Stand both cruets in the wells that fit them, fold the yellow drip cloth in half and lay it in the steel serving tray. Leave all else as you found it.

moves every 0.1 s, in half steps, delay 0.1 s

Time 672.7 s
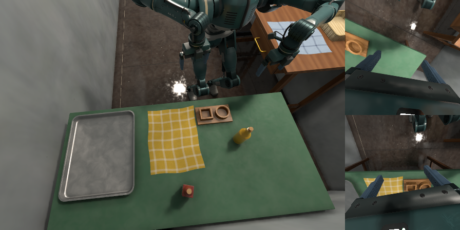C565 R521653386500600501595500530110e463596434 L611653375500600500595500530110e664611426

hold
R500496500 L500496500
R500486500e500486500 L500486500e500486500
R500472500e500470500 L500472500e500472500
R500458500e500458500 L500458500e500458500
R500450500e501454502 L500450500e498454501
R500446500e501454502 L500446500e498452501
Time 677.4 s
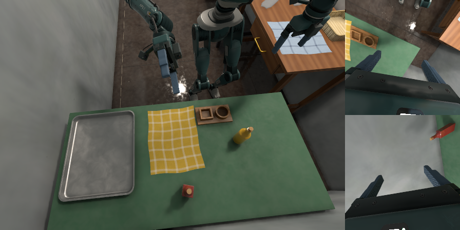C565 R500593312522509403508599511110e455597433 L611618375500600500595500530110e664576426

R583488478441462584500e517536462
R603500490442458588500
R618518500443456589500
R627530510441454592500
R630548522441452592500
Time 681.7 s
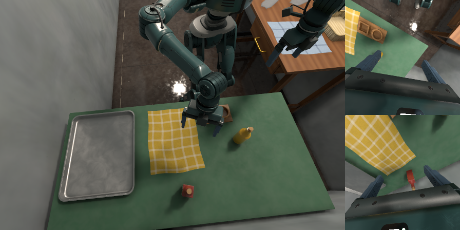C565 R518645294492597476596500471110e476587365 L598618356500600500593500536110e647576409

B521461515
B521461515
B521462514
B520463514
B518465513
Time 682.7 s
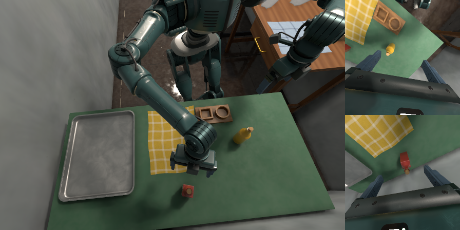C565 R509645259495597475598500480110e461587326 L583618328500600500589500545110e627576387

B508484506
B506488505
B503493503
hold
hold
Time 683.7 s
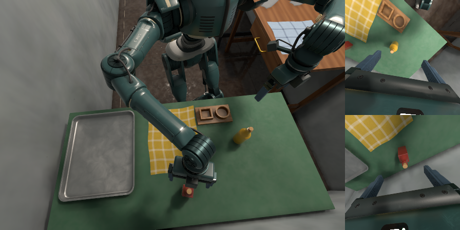C565 R508645253495597475598500482106e459587320 L581619324500600500588500548107e625576384

R501512498 L525544539500466500460
R503518495 L533560555500452500460
R502524493 L540570566500442500460
R504528491 L543574569500440500460
R504530491 L543576569502438501500
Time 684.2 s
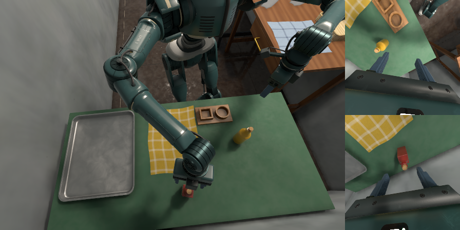C565 R509650251495597475598500482074e461589320 L590634338500600499560500580062e640583394

R504528493 L543574569502438501500
R502524493 L544574571500438500500
R503518495 L542576572500438500500
R501514496 L541576570502438499500
R501510496 L541572568502440499500e535524563
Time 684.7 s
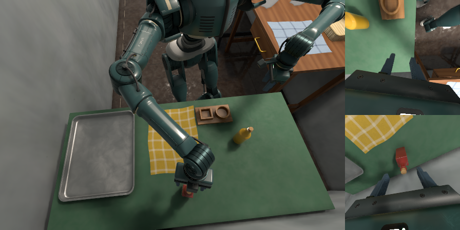C565 R510655250495597475598500482074e463592319 L601654356500600500508500600040e653592410

R501508498500498500500 L537566563500446500500
R502504499 L532554552500454500500
R502502499 L522538536500468500500
R501504498 L514524521502480499500
L507512511500490500500
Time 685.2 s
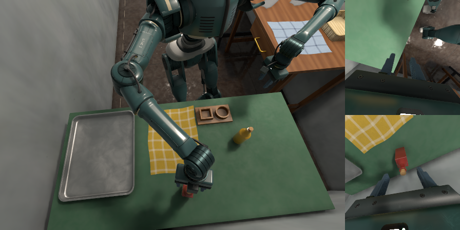C565 R510657249495597475599500483074e463593319 L609667368500600500472500596040e658597422

L503508505500496500500
hold
hold
hold
R498516499
R497536497
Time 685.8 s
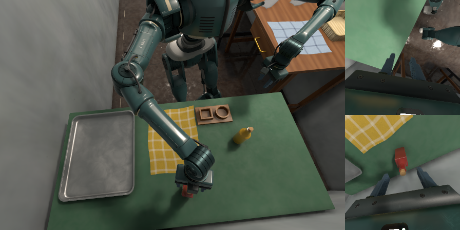C565 R510657249495597475599500483074e464593318 L609668368500600500470500595040e659597422

R496568493498498501500
R495588487 L500500500
R493588483
R495570483
R499544488
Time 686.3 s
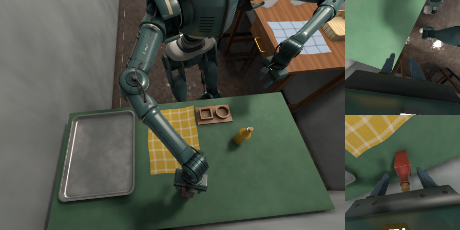C565 R509676246496597474599500484074e468602317 L609668368500600500470500595040e659597422

R500526494
R499512496
hold
R500502500
hold
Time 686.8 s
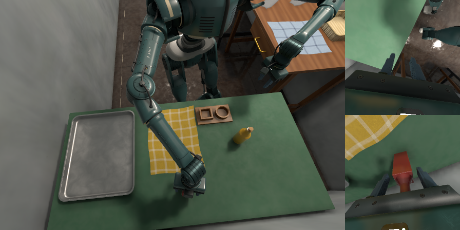C565 R509681245496596474599500484074e470605317 L609668368500600500470500595040e659597422

hold
R500500500500500500460
hold
hold
hold
hold
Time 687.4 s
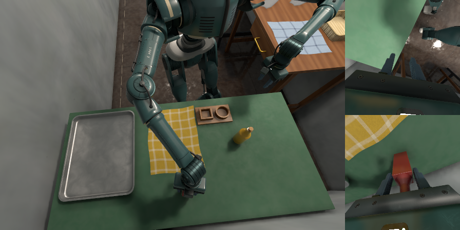C565 R509681245496596474599500484046e470605317 L609668369500600500470500595040e659597422

hold
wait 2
R500492500
R500478500
R502448501
R504418509
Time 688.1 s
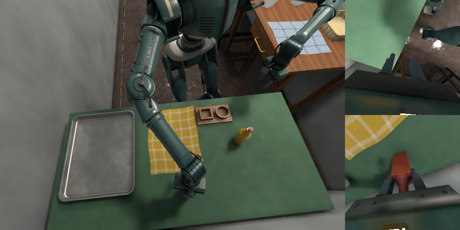C565 R508678245496597474599500484044e469602317 L609668368500600500470500595040e659597422

R511414532499510498500e469448506 Le499500498
R522438567501528498500
R529470594502540499500
R532488607502544499500
R535498611502546499500
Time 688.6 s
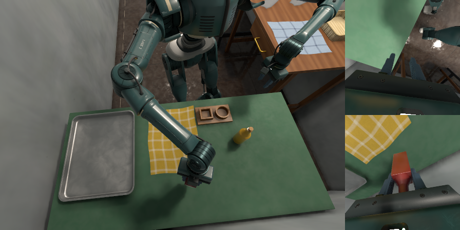C565 R513663260491596475593500464044e461593319 L609668368500600500470500595040e659597422

R536500613502546499500
R536502615502546499500
R536500615502546499500
R536500615502546499500e521492494
R537502616502544499500e527494493
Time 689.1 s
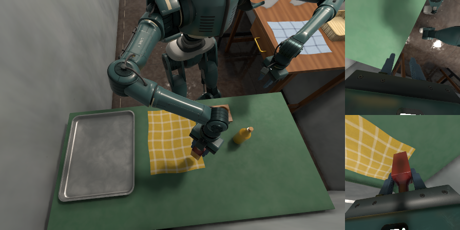C565 R522663289482596481571500430043e463591319 L609668368500600500470500595040e659597422

R537502616502544499500e531500492
R539502616504546499500e541500491
R539500616504546499500
R536500615502546499500
R536500615502544499500
